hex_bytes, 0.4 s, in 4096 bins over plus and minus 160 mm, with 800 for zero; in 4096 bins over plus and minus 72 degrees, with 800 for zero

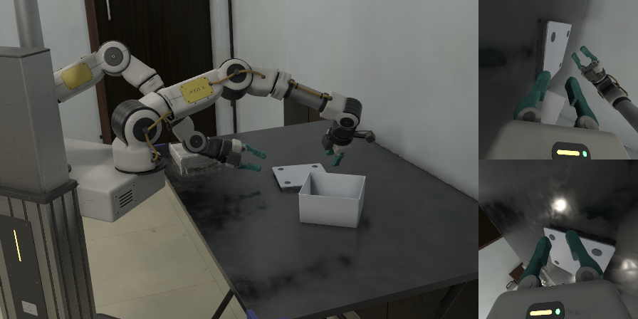R 248 611 1567, -11 84 54, 26 55 -79, 24. L 33 611 1551, 93 37 9, 37 -93 -2, 24. Camera 673, -1 36 93, 100 4 0

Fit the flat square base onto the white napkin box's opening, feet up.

8307F88FF8147DC830AB67D17F094180D8047C8AA9
